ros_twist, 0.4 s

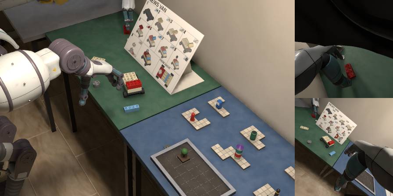R 342 -532 246, 0 0 -100, 100 0 0, 119, tips 21 -14 152, 30 130 154, 6 130 155. L 904 16 61, 0 1 -100, 59 81 1, 60, tips 22 -3 153, 21 -113 155, 9 -54 93. Camera -180 -1359 1103, 49 55 -67, 75 -66 2

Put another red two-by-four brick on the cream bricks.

right_twist: {linear: {x: 0.000, y: 0.000, z: 0.000}, angular: {x: 0.00, y: 0.00, z: 0.00}}
right_gripper: {position: 0.119}
right_thumb: {thumb_x: 0.000, thumb_y: 0.000, thumb_z: 0.000}
right_index: {index_x: 0.000, index_y: 0.000, index_z: 0.000}
right_middle: {middle_x: 0.000, middle_y: 0.000, middle_z: 0.000}
left_twist: {linear: {x: -0.008, y: 0.009, z: -0.084}, angular: {x: 0.00, y: 0.00, z: 0.02}}
left_gripper: {position: 0.041}
left_thumb: {thumb_x: -0.002, thumb_y: -0.035, thumb_z: 0.000}
left_index: {index_x: 0.000, index_y: 0.031, index_z: 0.000}
left_middle: {middle_x: 0.000, middle_y: 0.000, middle_z: 0.000}
